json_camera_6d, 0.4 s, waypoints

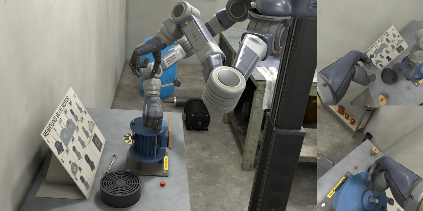R -10 102 1437, -5 90 43, 12 44 -89, 0, tips 18 36 107, 19 56 109, 7 45 63, -10 43 56, -22 42 51. L -43 -106 1216, -8 90 42, 98 15 -14, 26, tips 15 -27 124, 24 -67 125, 7 -67 125, -10 -40 66, -21 -39 59. Base. Camera 898, 5 -90 -43
{"right": {"position": [-0.010, 0.102, 1.437], "rotation": [0.991, -0.008, 0.135, 0.125, 0.437, -0.891], "gripper": 0.000, "thumb": [0.018, 0.036, 0.107], "index": [0.019, 0.056, 0.109], "middle": [0.007, 0.045, 0.063], "ring": [-0.010, 0.043, 0.056], "little": [-0.022, 0.042, 0.051]}, "left": {"position": [-0.043, -0.106, 1.216], "rotation": [0.186, -0.403, 0.896, 0.980, 0.146, -0.138], "gripper": 0.026, "thumb": [0.015, -0.027, 0.124], "index": [0.024, -0.067, 0.125], "middle": [0.007, -0.067, 0.125], "ring": [-0.010, -0.040, 0.066], "little": [-0.021, -0.039, 0.059]}, "base": [0.000, 0.000, 0.000]}

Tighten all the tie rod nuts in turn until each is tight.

{"right": {"position": [-0.011, 0.102, 1.438], "rotation": [0.997, 0.069, -0.023, -0.051, 0.430, -0.902], "gripper": 0.001, "thumb": [0.021, 0.061, 0.088], "index": [0.024, 0.032, 0.089], "middle": [0.007, 0.045, 0.063], "ring": [-0.010, 0.044, 0.055], "little": [-0.021, 0.041, 0.051]}, "left": {"position": [-0.043, -0.106, 1.216], "rotation": [0.188, -0.403, 0.896, 0.979, 0.147, -0.139], "gripper": 0.026, "thumb": [0.015, -0.027, 0.124], "index": [0.024, -0.067, 0.125], "middle": [0.007, -0.067, 0.125], "ring": [-0.010, -0.040, 0.066], "little": [-0.021, -0.039, 0.059]}, "base": [0.000, 0.000, 0.000]}
